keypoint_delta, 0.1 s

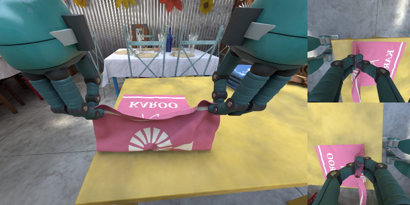R 123 113 151, -2 99 17, 1 17 -99, 0, tips 0 -5 145, 12 2 147, -12 0 146. L -113 118 149, -1 99 15, 0 -15 99, 0, tips 0 2 144, 12 2 145, -12 -4 147. Base. Head 0 35. Camera 1058, 0 57 82, 100 0 0

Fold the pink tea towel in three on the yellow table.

R499502520501505478501501477t500524485i500480488m500480489 L497503523501504476501500475t500478486i500515491m500522488 B500500500
